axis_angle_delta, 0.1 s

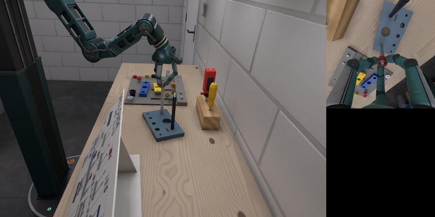R 551 -153 175, 0 0 -100, -100 -9 0, 18, tips 0 -15 151, 20 12 152, -12 7 152. Base. Camera 499 -1008 547, 6 86 -51, 100 -4 4

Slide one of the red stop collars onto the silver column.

position: -0.1 0.0 -2.8; rotation: -0.10 -0.99 0.12 0.1; gripper: 0.4; thumb: 0.0 0.7 -0.3; index: -1.3 -0.5 -0.5; middle: 0.9 -0.3 -0.5
base: 0.0 0.0 0.0
